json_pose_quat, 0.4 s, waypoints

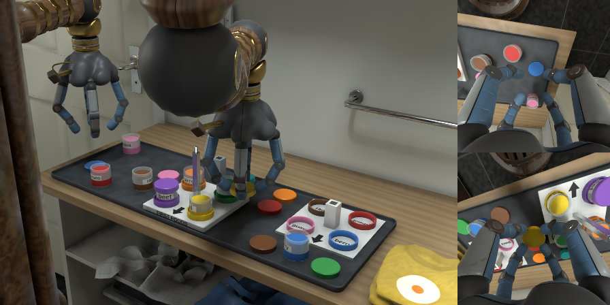R 503 -83 91, 1 0 -100, 91 41 0, 46, tips 0 -33 178, 33 0 177, 0 32 178, -33 0 177. L 540 348 122, 0 0 -100, -74 67 0, 61, tips 0 40 179, 41 0 179, 0 -40 179, -40 0 178. Base. Camera -342 -539 571, 80 46 -39, 50 -86 1
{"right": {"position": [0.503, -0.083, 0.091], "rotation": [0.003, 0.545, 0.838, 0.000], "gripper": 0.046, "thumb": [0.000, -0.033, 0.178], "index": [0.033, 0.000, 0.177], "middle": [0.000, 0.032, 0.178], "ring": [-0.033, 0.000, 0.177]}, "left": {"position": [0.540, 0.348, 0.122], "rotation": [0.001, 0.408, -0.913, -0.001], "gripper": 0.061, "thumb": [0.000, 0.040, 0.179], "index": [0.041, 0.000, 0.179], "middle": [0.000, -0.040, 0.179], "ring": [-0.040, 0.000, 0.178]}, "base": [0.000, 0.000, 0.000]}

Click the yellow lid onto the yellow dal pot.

{"right": {"position": [0.462, -0.008, 0.136], "rotation": [-0.001, 0.734, 0.679, -0.002], "gripper": 0.031, "thumb": [0.000, -0.027, 0.175], "index": [0.023, 0.000, 0.174], "middle": [0.000, 0.023, 0.174], "ring": [-0.023, 0.000, 0.174]}, "left": {"rotation": [0.000, 0.408, -0.913, -0.001], "thumb": [0.000, 0.041, 0.179], "middle": [0.000, -0.041, 0.179]}}
